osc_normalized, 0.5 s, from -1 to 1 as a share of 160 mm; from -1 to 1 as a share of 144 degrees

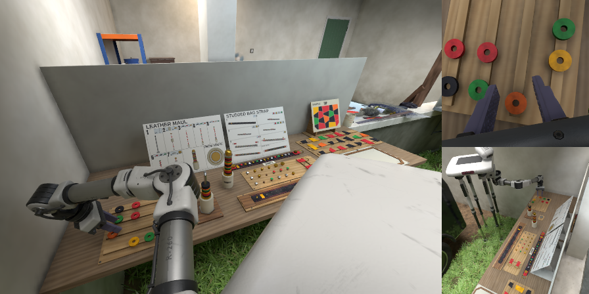R 770 -141 845, -9 -46 -88, -98 18 1, 44. Base. Head -51 30. Camera 227 -70 1392, 55 -67 -50, -77 -63 0

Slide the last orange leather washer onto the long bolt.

[0.062, 0.087, -0.042, 0.000, 0.000, 0.000, 0.20, 0.000, 0.000, 0.000, 0.000, 0.000]
